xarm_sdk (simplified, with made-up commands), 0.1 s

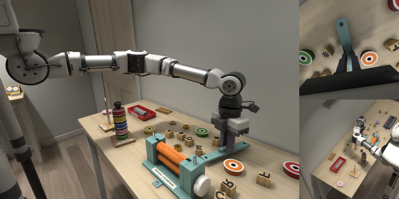R 723 -403 38, -1 0 -100, -23 -97 0, 14. Base. Camera 252 -650 389, 53 79 -32, 81 -58 -8
arm.set_servo_cartesian([722.9, -403.4, 37.8, 179.8, 0.4, -13.5])
arm.set_gripper_position(105)
base.move(0.0, 0.0, 0.0)

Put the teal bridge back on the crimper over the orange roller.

arm.set_servo_cartesian([722.9, -403.4, 42.9, 179.8, 0.4, -13.7])
arm.set_gripper_position(0)
base.move(-0.2, -0.1, 0.0)
